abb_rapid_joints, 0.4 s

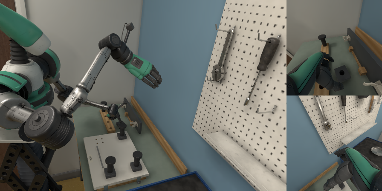R joints 94 46 -57 104 -114 85 -73, 535 -109 575, 34 66 -67, 82 -56 -13, 96, tips 15 -12 123, 21 106 124, 4 106 125, -13 107 122, -28 104 102. L joints 15 28 -29 88 -11 -101 146, 452 367 32, 41 20 -89, 45 -89 1, 54, tips 15 0 125, 15 -94 126, 6 -43 74, -10 -40 66, -21 -39 60. Torso joints 449. Base. Camera 384 -870 852, 17 88 -44, 98 -13 11
T_ROB_R: MoveAbsJ [94.5,45.7,-57.0,104.0,-113.6,85.4,-73.1], vmax, fine, tool0;
T_ROB_R: g_MoveTo 96.0;
T_ROB_R: Set_thumb [14.9,-12.0,123.1];
T_ROB_R: Set_index [21.1,105.7,124.2];
T_ROB_R: Set_middle [3.9,106.3,125.3];
T_ROB_R: Set_ring [-12.5,106.7,121.6];
T_ROB_R: Set_little [-28.1,104.4,102.2];
T_ROB_L: MoveAbsJ [14.6,28.5,-29.0,87.6,-10.6,-101.5,146.5], vmax, fine, tool0;
T_ROB_L: g_MoveTo 54.0;
T_ROB_L: Set_thumb [15.0,0.3,124.6];
T_ROB_L: Set_index [15.2,-94.1,125.5];
T_ROB_L: Set_middle [6.1,-43.3,73.8];
T_ROB_L: Set_ring [-9.7,-39.9,66.0];
T_ROB_L: Set_little [-21.5,-38.7,60.0];
Set_torso [449.3];
Set_base [0.0,0.0,0.0];

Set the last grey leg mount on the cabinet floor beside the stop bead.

T_ROB_L: MoveAbsJ [16.5,26.1,-29.9,79.0,-11.8,-95.3,147.5], vmax, fine, tool0;
T_ROB_L: g_MoveTo 38.9;
T_ROB_L: Set_thumb [15.0,-10.8,124.6];
T_ROB_L: Set_index [15.2,-81.6,125.5];
T_ROB_L: Set_middle [6.1,-43.3,73.9];
T_ROB_L: Set_ring [-9.7,-39.9,65.8];
T_ROB_L: Set_little [-21.3,-38.6,60.0];
Set_base [0.0,0.1,0.0];
